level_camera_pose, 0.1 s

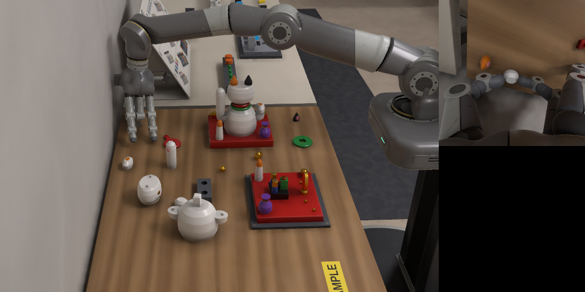R -259 891 1514, -13 99 -6, 34 -2 -94, 24, tips 0 -26 158, 30 119 162, 0 21 160, -30 121 161. Base. Camera 904, 0 54 84, 100 0 0
R435723628487599494534498406024t500500500i500500500m500500500r500500500 B500500500

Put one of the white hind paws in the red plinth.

R436720628487599494534498406010t500504498i500498502m500495498r500497502
